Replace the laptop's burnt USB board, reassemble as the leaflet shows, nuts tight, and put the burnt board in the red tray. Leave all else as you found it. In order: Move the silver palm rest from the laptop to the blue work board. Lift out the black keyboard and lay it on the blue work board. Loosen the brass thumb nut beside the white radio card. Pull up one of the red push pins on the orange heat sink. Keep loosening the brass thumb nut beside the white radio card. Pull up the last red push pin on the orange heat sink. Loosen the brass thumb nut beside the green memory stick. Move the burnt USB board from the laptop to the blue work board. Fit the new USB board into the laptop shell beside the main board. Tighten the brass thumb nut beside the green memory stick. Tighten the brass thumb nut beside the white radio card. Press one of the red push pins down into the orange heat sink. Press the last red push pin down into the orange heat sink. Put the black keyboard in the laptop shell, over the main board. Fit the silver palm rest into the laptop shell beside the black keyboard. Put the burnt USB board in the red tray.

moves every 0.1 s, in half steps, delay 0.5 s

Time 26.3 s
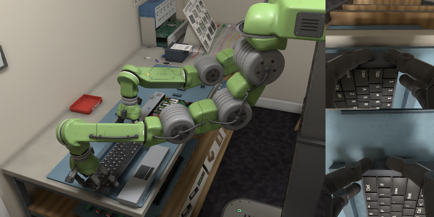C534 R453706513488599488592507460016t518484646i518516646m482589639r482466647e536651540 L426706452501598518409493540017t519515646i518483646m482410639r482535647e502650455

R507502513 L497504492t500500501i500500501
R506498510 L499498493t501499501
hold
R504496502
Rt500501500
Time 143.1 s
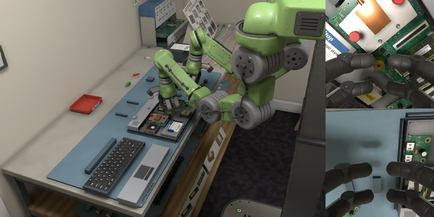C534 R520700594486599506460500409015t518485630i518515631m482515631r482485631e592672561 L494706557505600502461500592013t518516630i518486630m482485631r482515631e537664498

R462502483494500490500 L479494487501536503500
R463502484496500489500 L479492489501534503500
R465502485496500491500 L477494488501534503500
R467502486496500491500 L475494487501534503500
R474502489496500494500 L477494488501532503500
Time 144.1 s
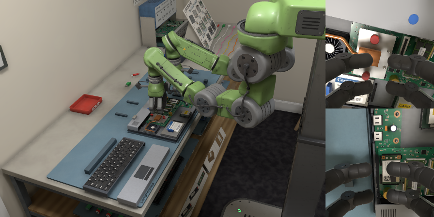C534 R502702588505600498460500409015t518485630i518515631m482515631r482485631e570663567 L482703553502600500524499597015t518516630i518484631m482485631r482515631e533658498

hold
hold
R501512498 L503500499
R503526499
R503532499
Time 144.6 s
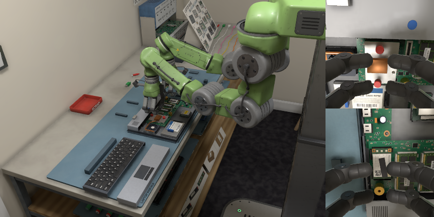C534 R498703586508600496460500408015t518485630i518515631m482515631r482485631e565661568 L478702551500600499540500592015t518516630i518484631m482485631r482515631e531656498

R503530499
R501524498
R502518501
R504510513
R506502523
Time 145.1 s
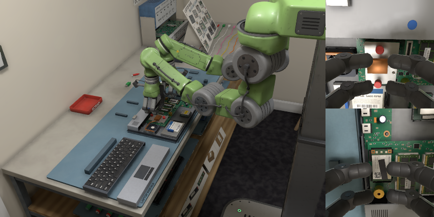C534 R498706586508600496460500408015t518485630i518515631m482515631r482485631e565663568 L478702551500600500540500592015t518516630i518484631m482485631r482515631e531657498

R498498517
R488498505
R481498506
R477498511
R477500506m500496498
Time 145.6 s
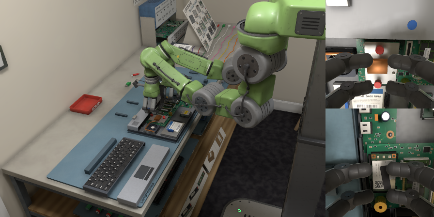C534 R499712587508600496460500408015t518485630i518515631m482515631r482485631e565667568 L478702551500600500540500592015t518516630i518484631m482485631r482515631e531657498

R483500494m500494497
R493498483m500494497
R500496478m500496498
R507496477m500498500
R516498477m500500501 L502498496
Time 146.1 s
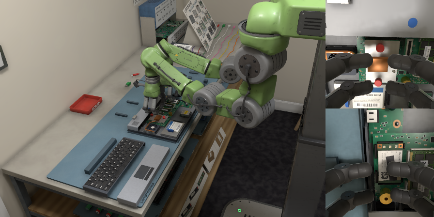C534 R496712589508600496460500408015t518485630i518515631m482520632r482485631e562666570 L479702551500600500540500592015t518516630i518484631m482485631r482515631e531656498

R516498477m500502501r500505498
R515500479r500507497
R516500495m500502501r500508497
R518498513r500508497
R515498528r500503499
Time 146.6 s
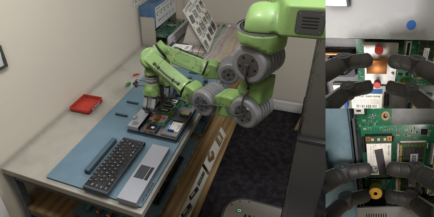C534 R494712587508600497460500409015t518485630i518515631m482513629r482480632e561666569 L478702551500600500540500592015t518516630i518484631m482485631r482515631e531656498

R509498531r500499500
R497500519r500498501
R488500505r500498501
R482498504
R477496511
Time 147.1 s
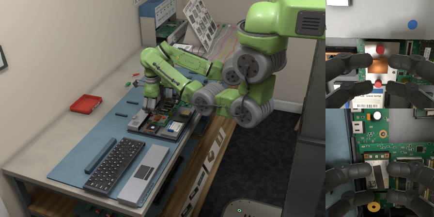C534 R498712585508600496460500409015t518485630i518515631m482515631r482486630e565668567 L478702551500600500540500592015t518516630i518484631m482485631r482515631e531656498

R477500506m500496498
R483500494m500494497r500499500
R491498482m500494497
R498496477m500496498
R509496478m500499500
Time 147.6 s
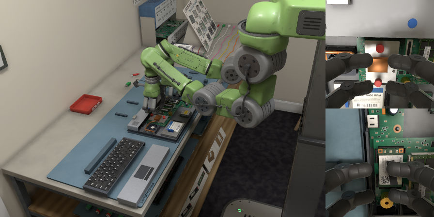C534 R497712589508600496460500408015t518485630i518515631m482519632r482485630e563667569 L479702551500600500540500592015t518516630i518484631m482485631r482515631e531656498

R518498478
R516498477m500502501r500505498
R514500478m500502501r500507498
R514500494m500502501r500508497
R518498513r500508497
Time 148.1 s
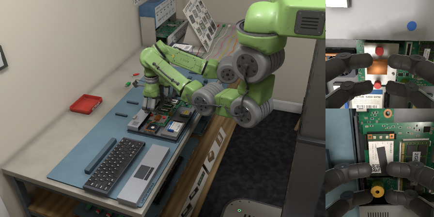C534 R493712588508600497460500408015t518485630i518515631m482513629r482482631e560666569 L478702551500600500540500592015t518516630i518484631m482485631r482515631e531656498

R516498526
R510500530r500499500
R499500520r500497501
R490498506
R491498500
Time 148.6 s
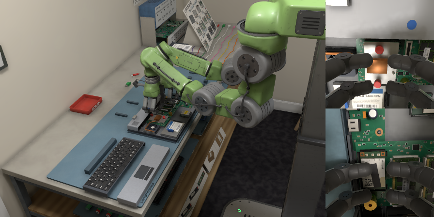C534 R497712584508600496460500409015t518485630i518515631m482515630r482484631e564668567 L478702551500600500540500592015t518516630i518484631m482485631r482515631e531656498

hold
R495498502
R496498503m500498499
Rm500497499
R498498504m500496498
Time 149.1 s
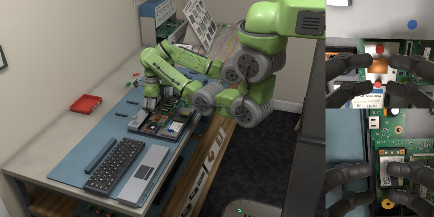C534 R498712589508600496460500408015t518485630i518515631m482517631r482485630e564667569 L478702551500600500540500592015t518516630i518484631m482485631r482515631e531656498

R491498509m500495498
R484498510m500494498
R484498501m500492497
R487500491m500491497
R493498483
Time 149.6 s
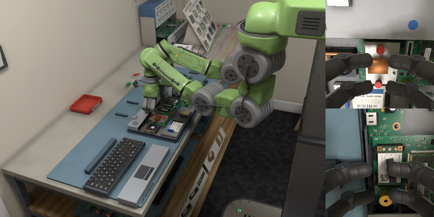C534 R497712589508600496460500408015t518485630i518515631m482519632r482485630e564667569 L478702551500600500540500592015t518516630i518484631m482485631r482515631e531656498

R500498478m500495498
R509498478m500498499
R518498478m500502501
R519500476m500504502r500505499
R515500479r500507498
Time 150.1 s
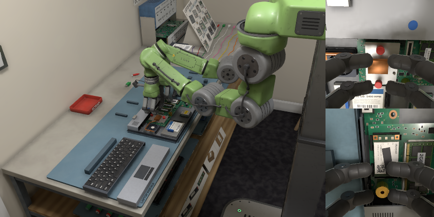C534 R493712589509600496460500408015t518485630i518515631m482515630r482485630e560666570 L478702551500600500540500592015t518516630i518484631m482485631r482515631e531656498

R515498496m500503501r500508498
R517498515r500507498
R515502528r500502499
R507500530r500499500
R497498519r500497501
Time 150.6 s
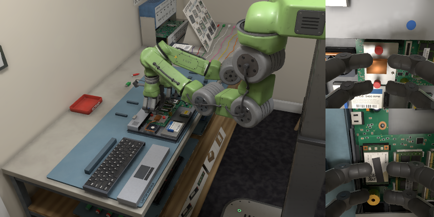C534 R496712585508600497459500409015t518485630i518515631m482512630r482479632e563667567 L478702551500600500540500592015t518516630i518484631m482485631r482515631e531656498

R488498505r500498501
R481498506
R475496510502500501500
R476498503
R484500492m500494498
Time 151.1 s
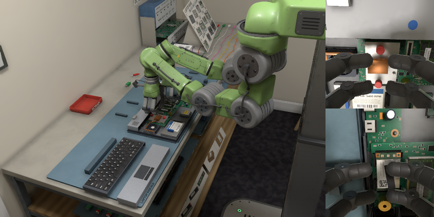C534 R499712589508600496460500408015t518485630i518515631m482515631r482487630e565668569 L478702551500600500540500592015t518516630i518484631m482485631r482515631e531656498

R493498483m500494498
R501498476
R510498476m500499499
R518498478m500501500
R516498477m500502500r500505497
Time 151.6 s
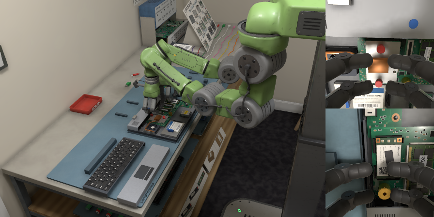C534 R494712589508600497460500408015t518485630i518515631m482519632r482485631e561666570 L478702551500600500540500592015t518516630i518484631m482485631r482515631e531656498

R513500479m500502501r500507497
R516500495r500508496
R518498513r500508497
R515498528r500503499
R507500530r500499501
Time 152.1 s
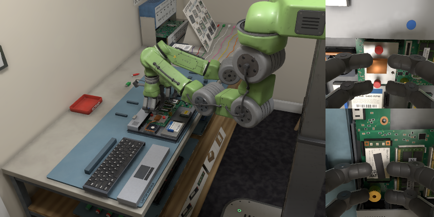C534 R495712586508600497460500408015t518485630i518515631m482513630r482479633e562667568 L478702551500600500540500592015t518516630i518484631m482485631r482515631e531656498

R495498518
R488498505r500498501
R481498506
R477498511
R479500503
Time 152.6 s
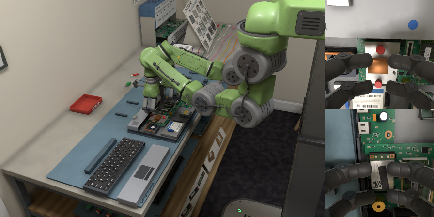C534 R499712587508600497460500408015t518485630i518515631m482515631r482487629e566668568 L478702551500600500540500592015t518516630i518484631m482485631r482515631e531656498

R487500491m500495498
R494498481m500495498
R500498478
R509498478m500499499
R518500478m500501500
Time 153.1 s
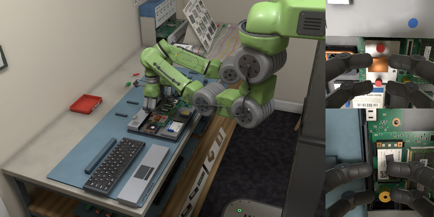C534 R495712589508600497460500408015t518485630i518515631m482520632r482485630e562667570 L478702551500600500540500592015t518516630i518484631m482485631r482515631e531656498

Re517484493
R505500489m500502501r500507498e506480496 Le497502501
Rr500508497
Rr500509497
Rr500510496
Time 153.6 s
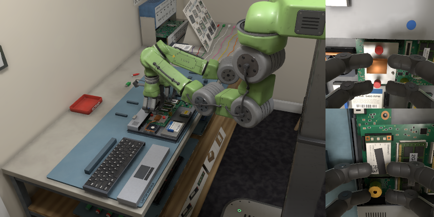C534 R494712587508600497460500408015t518485630i518515631m482514630r482480632e561667568 L478702551500600500540500592015t518516630i518484631m482485631r482515631e531656498

Rr500510496
R500498491r500511496
R503498486
R507498481r500512495
R513498496r500512495
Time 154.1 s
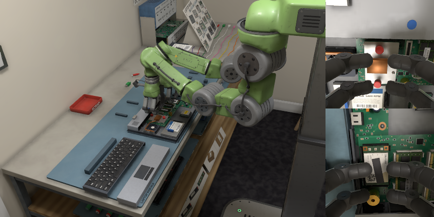C534 R495712585508600497459500409015t518485630i518515631m482515630r482480632e563665568 L478702551500600500540500592015t518516630i518484631m482485631r482515631e531657498

R515498514r500510495
R513500527r500503498
R508498529r500495502
R498498517r500493503
R488498505r500493503
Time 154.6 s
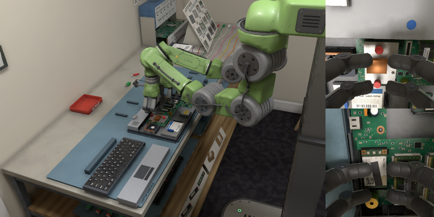C534 R496712584508600497459500409015t518485630i518515631m482515630r482484631e564665567 L478702551500600500540500592015t518516630i518484631m482485631r482515631e531657498

R481498506r500496502
R477498511
R480500503m500496498
R487500491m500494498
R494498481
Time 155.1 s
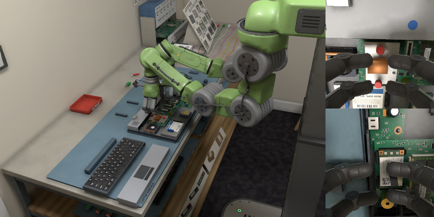C534 R498712589508600496460500408015t518485630i518515631m482516631r482489629e565665569 L478702551500600500540500592015t518516630i518484631m482485631r482515631e531657498

R500496478m500497499
R509498478
R516500477m500501500
R517500475m500502501r500505498
R515500479r500507497
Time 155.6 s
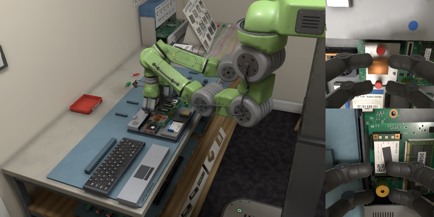C534 R493712589508600497460500408015t518485630i518515631m482516631r482485630e561664569 L478702551501600500540500592015t518516630i518484631m482485631r482515631e531657498

R515498496r500509497
R517498515r500508497
R515500528r500503499
R508500529r500499500
R498498517r500497501
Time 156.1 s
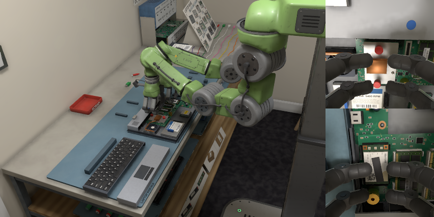C534 R496712585508600497460500409015t518485630i518515631m482514630r482479632e564665567 L478702551500600500540500592015t518516630i518484631m482485631r482515631e531657498

R488498505
R481498506
R475498510
R479500503m500496498
R487502491m500495498
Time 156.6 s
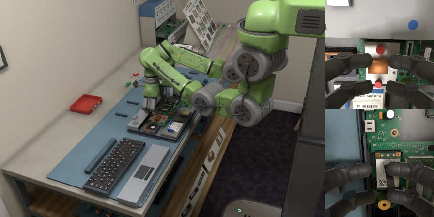C534 R499712588508600496460500408015t518485630i518515631m482515631r482487629e566665568 L478702551500600500540500592015t518516630i518484631m482485631r482515631e531657498

R494500481m500495498
R500496478
R509496478
R518498478m500501500r500503499
R517500475r500506499
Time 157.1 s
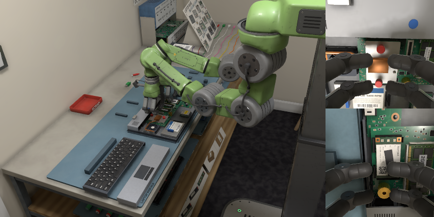C534 R494712589508600497460500408015t518485630i518515631m482518632r482485630e561664570 L478702551500600500540500592015t518516630i518484631m482485631r482515631e531657498

R514502478m500502501r500507498
R515502496r500509497
R517500515r500508497
R515498528r500503499
R508498529r500499501
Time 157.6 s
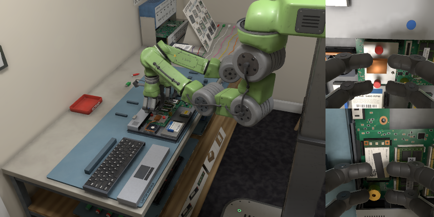C534 R495711586508600497460500408015t518485630i518515631m482514630r482479632e563665568 L478702551500600500540500592015t518516630i518484631m482485631r482515631e531657498

R497498519r500497501
R491500504
R492500498
R493498501m500499500
hold
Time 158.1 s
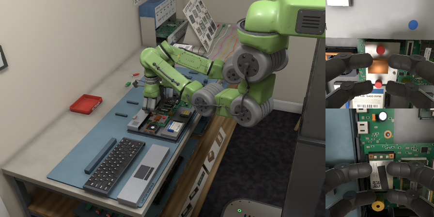C534 R498712587508600497460500408015t518485630i518515631m482515631r482487629e566666568 L478702551500600500540500592015t518516630i518484631m482485631r482515631e531657498

hold
Rm500497499
R501500503m500496499
R492500507
R484500510m500495498
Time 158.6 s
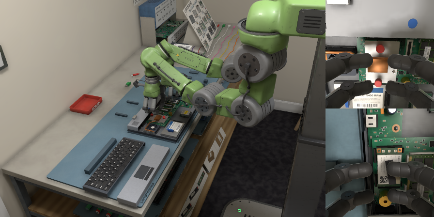C534 R497712589508600496460500408015t518485630i518515631m482517631r482485631e564665569 L478702551500600500540500592015t518516630i518484631m482485631r482515631e531657498

R483500503
R488500492m500494497
R494500481m500495498
R498500477
R509498478
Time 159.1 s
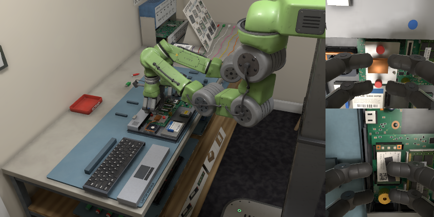C534 R496712589508600496460500408015t518485630i518515631m482518632r482485631e563665569 L478702551500600500540500592015t518516630i518484631m482485631r482515631e531657498

R518498478m500501501
R519500476m500503501r500506498
R515502479m500503501r500508498
R517502493r500509497
R518500513m500501501r500508497
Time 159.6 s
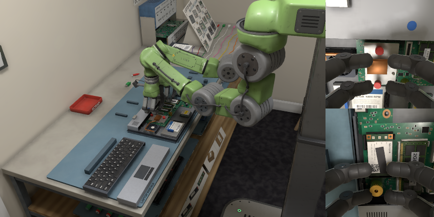C534 R493712587508600497460500408015t518485630i518515631m482512629r482482631e561664569 L478702551500600500540500592015t518516630i518484631m482485631r482515631e531657498

R513498527r500503499
R507500530r500499501
R497498519r500497501
R491498504
hold
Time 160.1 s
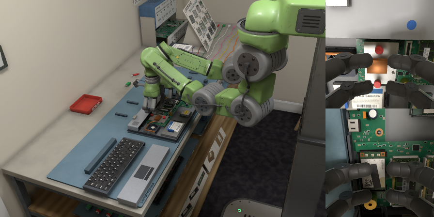C534 R497712584508600497460500408015t518485630i518515631m482515630r482484631e565666567 L478702551500600500540500592015t518516630i518484631m482485631r482515631e531657498

R493498501
hold
hold
R496498503
hold
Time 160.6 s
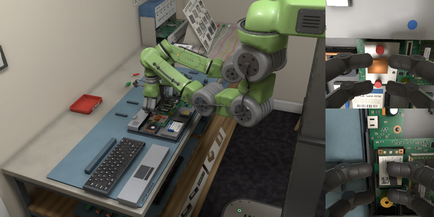C534 R498712589508600496460500408015t518485630i518515631m482516631r482485630e565665569 L478702551500600500540500592015t518516630i518484631m482485631r482515631e531657498

R494498504
R485498508
R478498512
R478498504
R485500490m500496498
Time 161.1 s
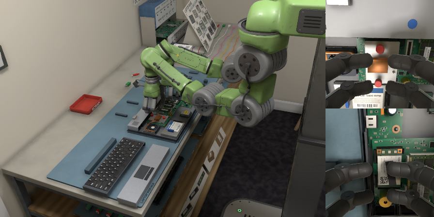C534 R498712589508600496460500408015t518485630i518515631m482516631r482484630e565665569 L478702551500600500540500592015t518516630i518484631m482485631r482515631e531657498

R494500481m500496498
R500496478m500498499
R509496478
R516500477m500501500
R517502475m500501501r500506499
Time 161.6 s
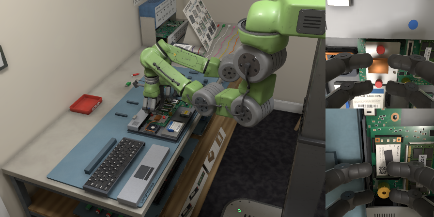C534 R494712589508600497460500408015t518485630i518515631m482518632r482484630e561664570 L478702551500600500540500592015t518516630i518484631m482485631r482515631e531657498

R516504477m500502501r500508499
R517504493m500501501r500510498
R518500513r500509497
R515498528r500503499
R508498529r500499500
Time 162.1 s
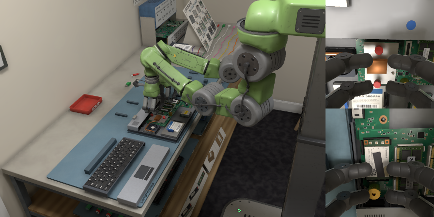C534 R494711586507600497460500408015t518485630i518515631m482514630r482479631e563665568 L478702551500600500540500592015t518516630i518484631m482485631r482515631e531657498

R497498519r500497501
R491498504
R492498498
R493498501
hold
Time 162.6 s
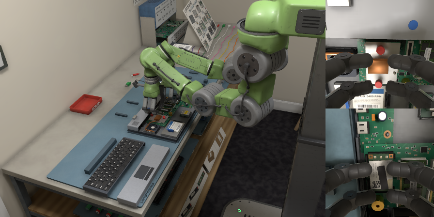C534 R498712587508600497460500408015t518485630i518515631m482515631r482488630e566666568 L478702551500600500540500592015t518516630i518484631m482485631r482515631e531657498

Rm500501500
hold
R491498504m500502500 L499500497498500499500
R482496509m500502501 L496504494496500496500
R474496512 L494508490496500491500
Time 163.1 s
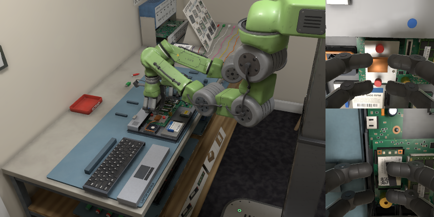C534 R498712589508600496460500408015t518485630i518515631m482515630r482485631e565666569 L479702551500600500540500592015t518516630i518484631m482485631r482515631e531657498

R469496504 L490514488494500486500
R467492499m500502502 L487520487495500484500
R468480502 L487524491496500489500
R476466503m500503501 L491522495
R499462497m500500499 L499516497498500499500
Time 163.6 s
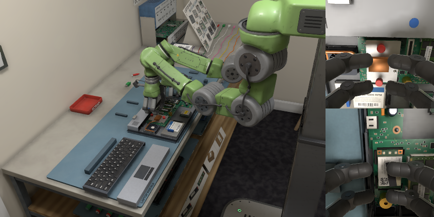C534 R498712589509600496460500408015t518485630i518515631m482515629r482485631e564666569 L479702550501600499540501592015t518516630i518484631m482485631r482515631e530656498

R507452495 L509510496
R509460496 L513510496t500500501
R505472498 L509516496t500501502
L504522496
R498498499 L504526496t500503504
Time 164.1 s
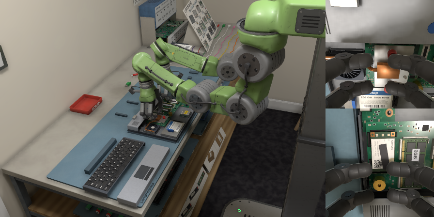C534 R492709589508600496460500408015t518485630i518515631m482516631r482485631e560663569 L476707548511599495540500592015t518516630i518484631m482485631r482515631e526655499

L504524496
L505518494t500504506
Lt500505507
Lt500506507
Lt500506507
